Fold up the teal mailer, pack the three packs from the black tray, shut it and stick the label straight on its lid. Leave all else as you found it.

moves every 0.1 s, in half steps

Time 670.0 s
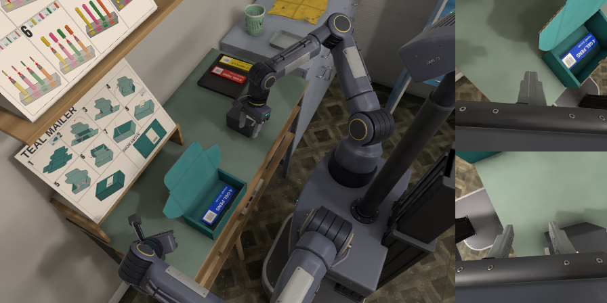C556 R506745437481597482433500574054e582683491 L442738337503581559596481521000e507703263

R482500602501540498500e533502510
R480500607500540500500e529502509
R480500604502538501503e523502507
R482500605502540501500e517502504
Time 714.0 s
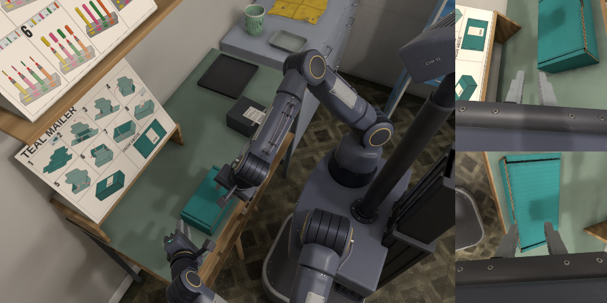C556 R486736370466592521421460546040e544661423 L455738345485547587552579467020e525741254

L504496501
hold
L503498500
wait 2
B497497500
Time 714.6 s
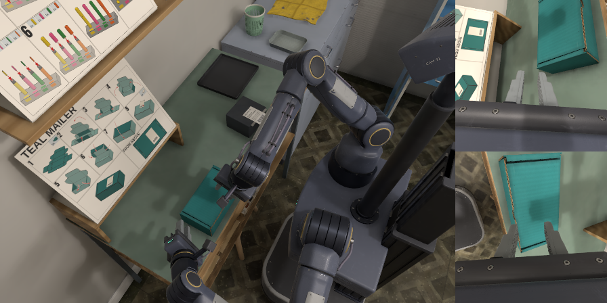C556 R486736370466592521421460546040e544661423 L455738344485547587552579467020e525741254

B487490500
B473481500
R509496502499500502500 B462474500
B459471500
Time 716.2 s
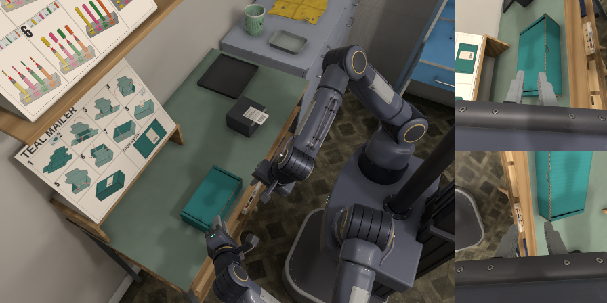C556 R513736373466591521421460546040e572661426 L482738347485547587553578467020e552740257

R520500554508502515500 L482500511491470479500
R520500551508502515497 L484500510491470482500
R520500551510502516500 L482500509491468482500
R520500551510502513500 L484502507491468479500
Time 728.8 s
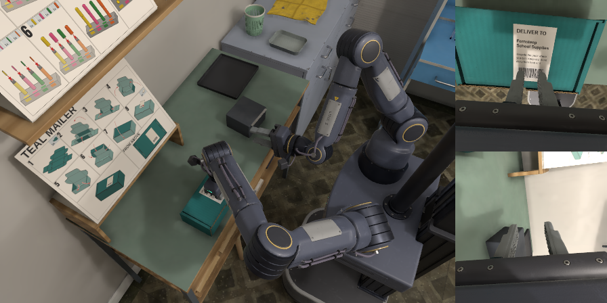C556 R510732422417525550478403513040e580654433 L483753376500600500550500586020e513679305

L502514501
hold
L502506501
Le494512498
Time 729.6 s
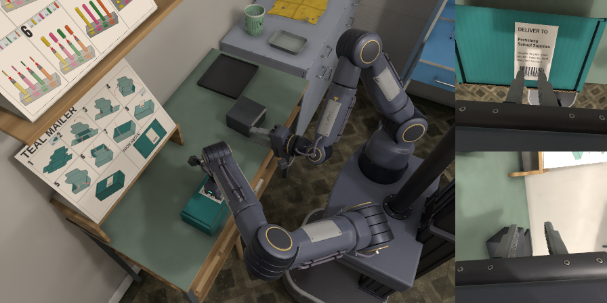C556 R509732422417526550478403513040e580654433 L483750375500600500550500587020e513680305

L488406456e538462474
L481428426e541474458
L475442406e544478451
L472446400e546478455
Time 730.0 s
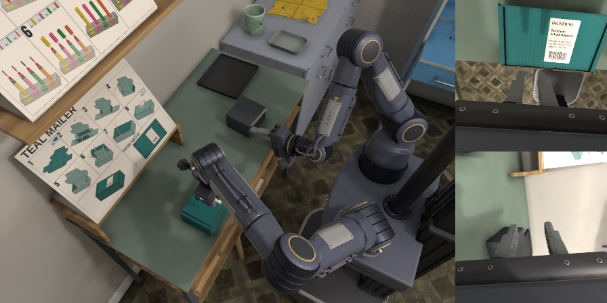C556 R510732422417526550478403513040e580654433 L478735360500600500550500586020e522672297

L473452401e541484461
L475456408e534488469
L485472440
L495488478
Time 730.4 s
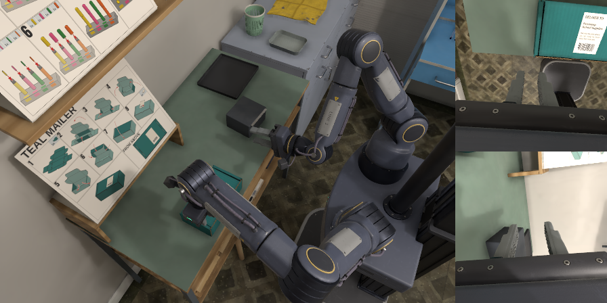C556 R510732422417525550478403513040e580654433 L473728344500600500550500586020e530669290

hold
hold
hold
hold
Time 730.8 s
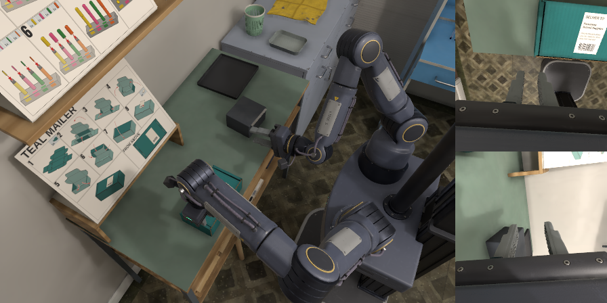C556 R510732422417526550478403513040e580654433 L473728344500600500550500586020e530669290

L503498500
hold
hold
hold
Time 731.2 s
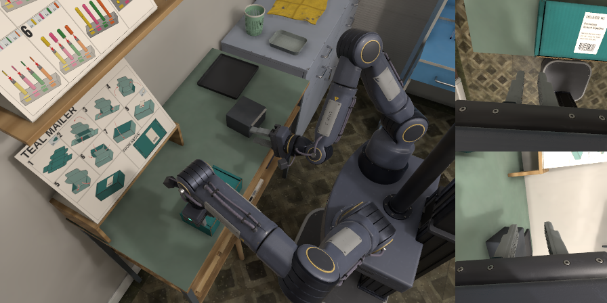C556 R510732422417526550478403513040e580654433 L473728344500600500550500586020e530669290

done
